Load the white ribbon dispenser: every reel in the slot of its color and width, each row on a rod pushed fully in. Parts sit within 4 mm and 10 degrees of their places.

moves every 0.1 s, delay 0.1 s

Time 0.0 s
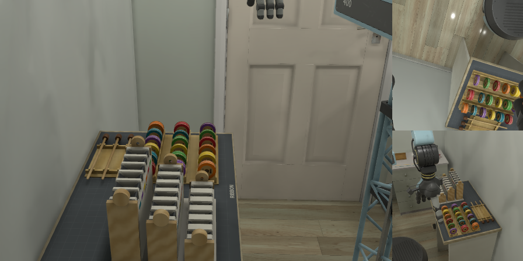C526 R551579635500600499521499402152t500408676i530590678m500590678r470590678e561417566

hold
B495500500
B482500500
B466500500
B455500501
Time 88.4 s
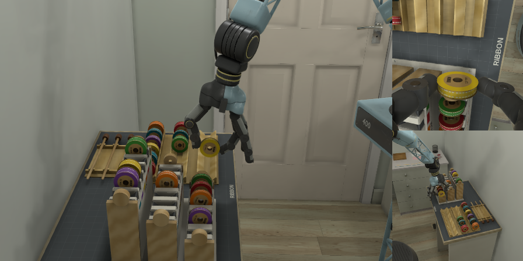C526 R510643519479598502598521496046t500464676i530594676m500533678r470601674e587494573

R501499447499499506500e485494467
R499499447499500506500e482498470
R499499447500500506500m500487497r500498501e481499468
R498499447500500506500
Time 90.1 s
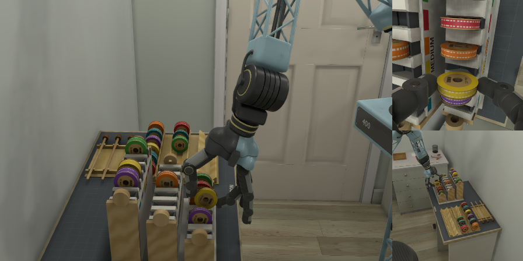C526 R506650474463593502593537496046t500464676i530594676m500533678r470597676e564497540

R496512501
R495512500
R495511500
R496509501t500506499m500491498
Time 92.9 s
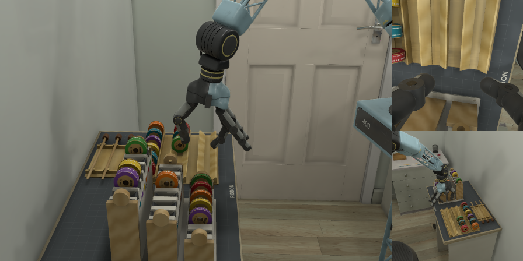C526 R503649539486599500599514496057t500459676i530623659m500539678r470625657e586504585

R479507551501501494500e496527528
R479507550501501495500e495526524
R480508549501500495500
R482514546501500495500
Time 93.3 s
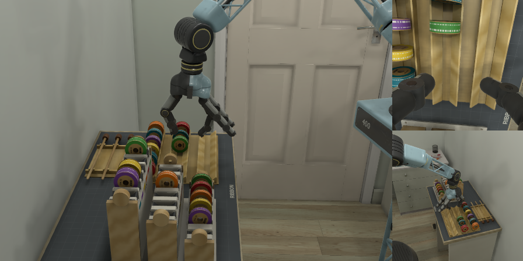C526 R494652561495600500600505496057t500459676i530623658m500539678r470625657e585516599

R484521538501500496500
R490521522
R496517510
R499509501
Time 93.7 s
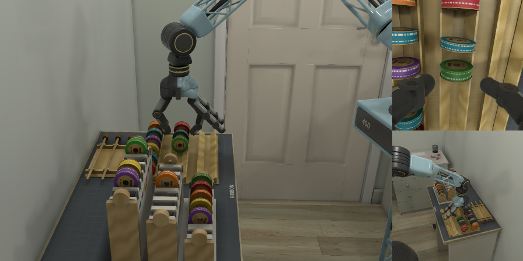C526 R488659577501600500600499496057t500459676i530623658m500539678r470625657e580526605

hold
hold
hold
hold
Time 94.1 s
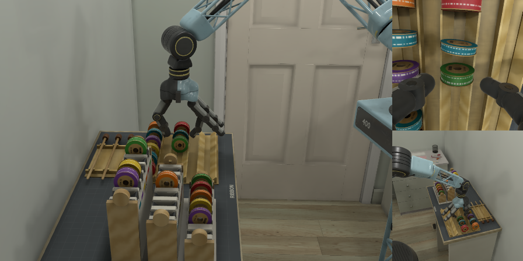C526 R488661577500600501600500496057t500459676i530623658m500539678r470625657e579527605

R500504500
R500509499
R500514499
R499517498t500502500i500501499m500498500e494512505
R500516499t500505500m500495500e495512505
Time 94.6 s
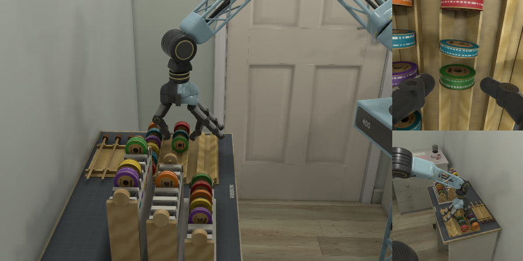C526 R488665577500600501600500496057t500459676i530623658m500539678r470625657e578529605

R500512500e496508502
R501506500t500505500i500502498m500495500e498503500
Rt500506499i500501499m500491498r500499501e499500500
Rt500513497i500498502m500480495r500496504
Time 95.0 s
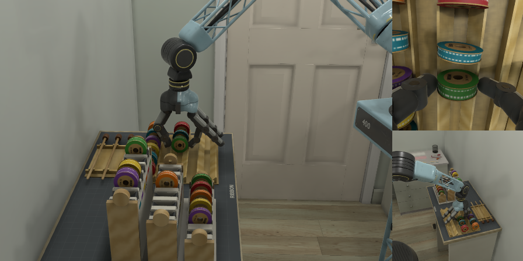C526 R488670576500600501600500496049t500463676i530623659m500535678r470625657e576532607

R500500500t500518495i500494505m500473491r500491507
R500499500t500515496i500491507m500479494r500491507
R500493500i500491507m500480495r500492506
R500485500t500512497i500494504m500482495r500492506
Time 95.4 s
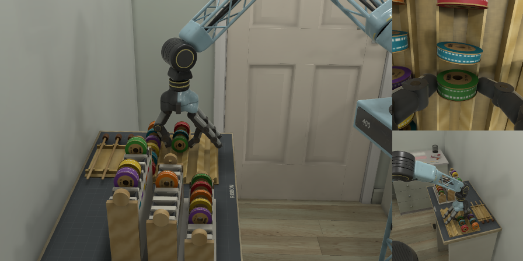C526 R488670576500600501600500496045t500464675i530616665m500533678r470617664e576532607

R500471499t500511498i500497502m500484496r500492505
R500461496r500492505
R500458484500500501500t500510498i500496502m500485496r500492505
R501462470500500502500i500497502m500486497r500492505e510476486
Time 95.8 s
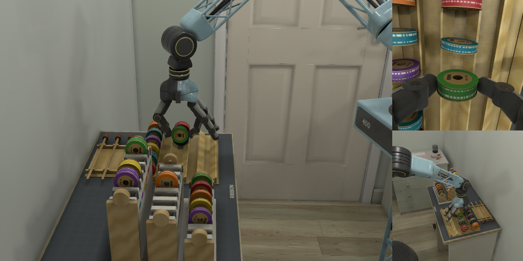C526 R488659576500600501600500496046t500464676i530609670m500533678r470607670e580526605

R501469458500500504500t500509498i500497502r500493504
R502475453499500504500i500496502m500487497r500496502
R502478451499500504500i500498501
R501479451500500505500i500499500m500487497r500498501
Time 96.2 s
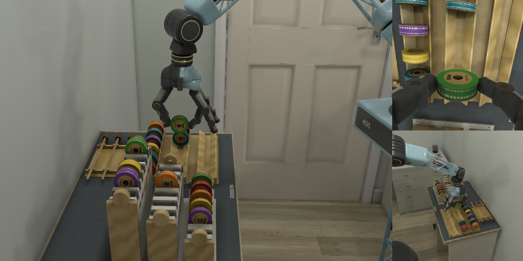C526 R488645560495600501600505496046t500464676i530605672m500533678r470599675e583515597

R502479451500500505500t500508498i500498501m500488497
R502478450500500505500i500497501e500481476
R502479451500500504500i500496502r500499500
R501481451499500504500
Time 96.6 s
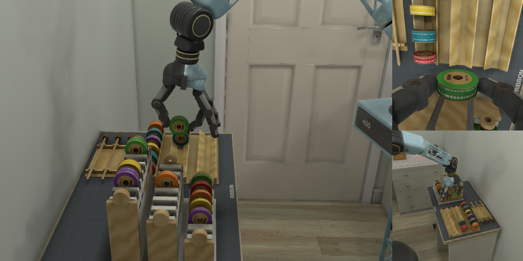C526 R489636540488599501599512496046t500464676i530602673m500534678r470598675e583505586

R500485449499500505500i500496502r500499500
R500489447500499505500r500498501
R500494447500499505500
R498499450500500504500
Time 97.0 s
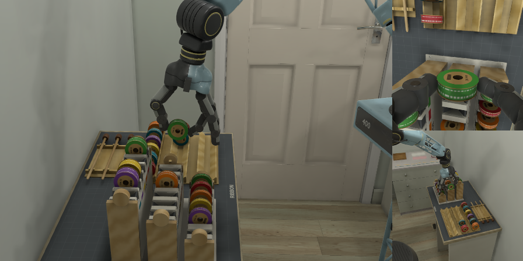C526 R489630521482598501598518496046t500464676i530598675m500534678r470596676e581498573

R497509464500500503500e482502481
R494518478e480509490
R494521492499500501500
R496517498
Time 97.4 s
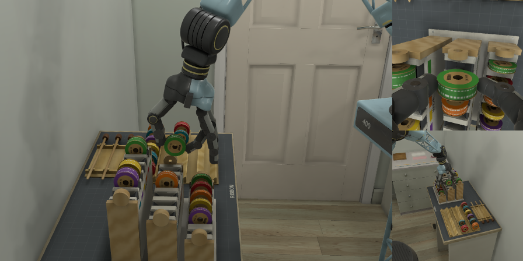C526 R487633502476597502597524496046t500464676i530597676m500534678r470595676e574498564

R499508500
R500502500
R500500501
hold
hold
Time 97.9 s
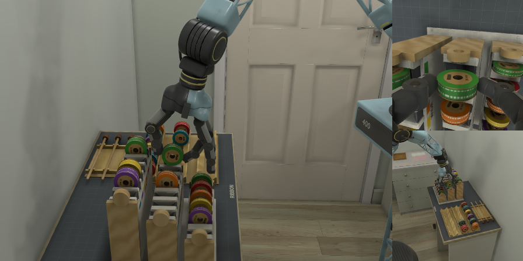C526 R486638502476597501597524496046t500464676i530597676m500534678r470595677e571500563

hold
R500504499
R500508499
R499512500
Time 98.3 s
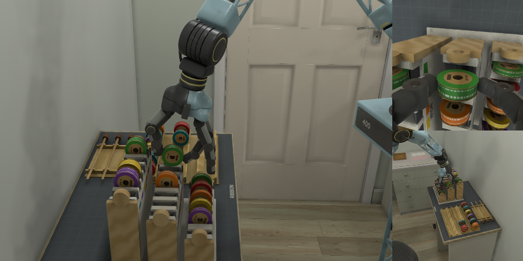C526 R486639502476597501597524496046t500464676i530597676m500534678r470595677e571501563

R498512500
R498511499
R498509500t500506499i500499500m500490498
R498506501t500502500m500497500
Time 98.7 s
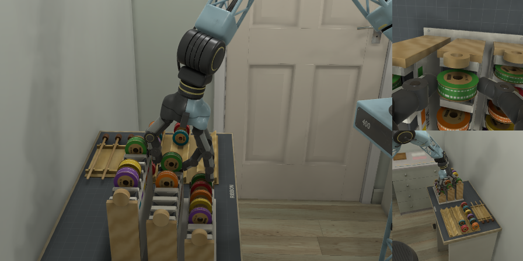C526 R485644502476597501597524496046t500464676i530597676m500534678r470595677e567503563

Rt500499500i500501500m500501500
Ri500501500
Rt500499500m500501500
Rt500499500
Rt500498500m500502500
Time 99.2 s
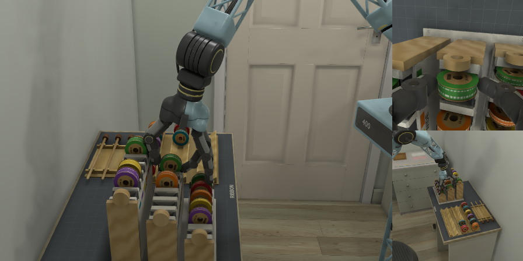C526 R485644502476597501597524496050t500462676i530597676m500535678r470596676e566504563

R500499500t500497500
R502493500
R504485501
R507475510500500499500t500499500i500505497r500505498
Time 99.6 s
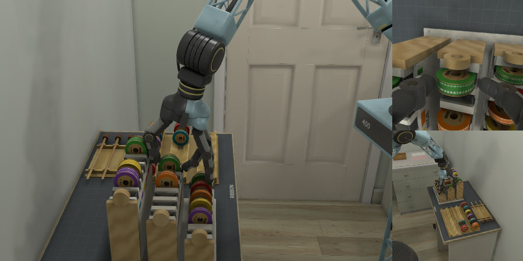C526 R485643502476597501597524496053t500460676i530597676m500537678r470595676e567503563

R508470523500500498500i500515491m500502500r500517491e527489518
R505480540500500497500i500520487r500517490e524497528
R501495552500500496500r500513491
R499507557500500495500i500513490r500506495
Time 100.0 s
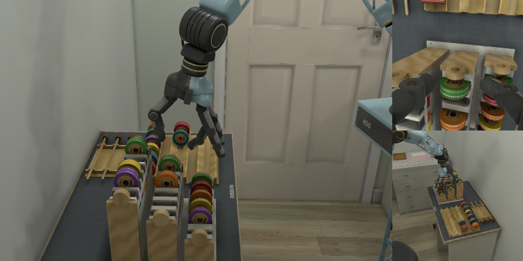C526 R488633514479598502598521496056t500460676i530612666m500539678r470611668e577499569

R500511558499500495500i500509493r500516487
R500514557500500495500i500507495
R500516556500500495500r500512490e506519532
R499518555500500495500i500501499e505521531
